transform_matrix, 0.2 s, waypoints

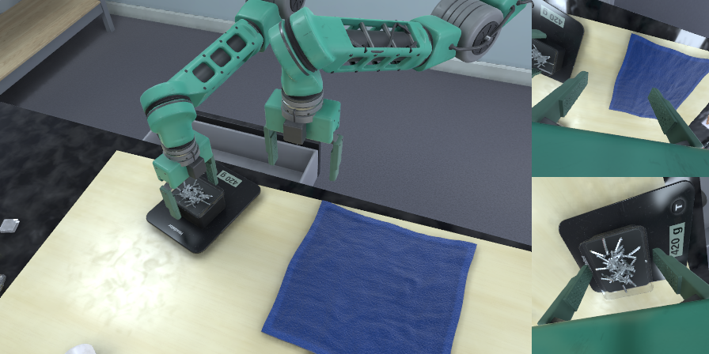R 503 -314 254, 0 0 -100, -96 27 0, 104. L 470 -78 401, 0 0 -100, 0 100 0, 104. Base. Camera 992 117 993, -59 -31 -74, -39 92 -7
right matrix: -0.267 -0.964 -0.004 0.503 -0.964 0.267 0.000 -0.314 0.001 0.004 -1.000 0.254; gripper: 0.104
left matrix: -1.000 0.000 0.000 0.470 0.000 1.000 0.000 -0.078 0.000 0.000 -1.000 0.401; gripper: 0.104
base: 0.000 0.000 0.000

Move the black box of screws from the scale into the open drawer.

right matrix: -0.266 -0.964 -0.003 0.503 -0.964 0.266 -0.001 -0.313 0.001 0.003 -1.000 0.253; gripper: 0.078
